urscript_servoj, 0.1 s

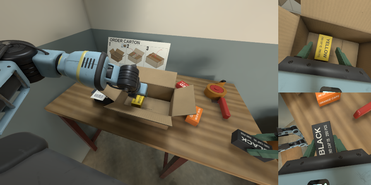R joints 105 80 -82 112 -70 62 -44, 461 -328 71, 15 53 -84, 93 -35 -6, 54. L joints 129 38 -107 113 -120 71 84, 570 155 86, 53 1 -85, 1 -100 -1, 76. Torso joints 380. Base. Camera 202 26 466, 68 23 -69, 32 -95 0
servoj([1.8261, 1.3951, -1.4324, 1.9518, -1.2149, 1.0774, -0.7664]) # right
rq_move(129) # right
servoj([2.2455, 0.6555, -1.8645, 1.9730, -2.0976, 1.2442, 1.4623]) # left
rq_move(78) # left
set_torso([0.380])
set_base([0.000, 0.000, 0.0000])

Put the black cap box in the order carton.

servoj([1.9212, 1.3466, -1.4070, 1.9835, -1.2397, 1.1047, -0.5012]) # right
rq_move(137) # right
servoj([2.3430, 0.6904, -1.8263, 1.9921, -1.9957, 1.2857, 1.3814]) # left
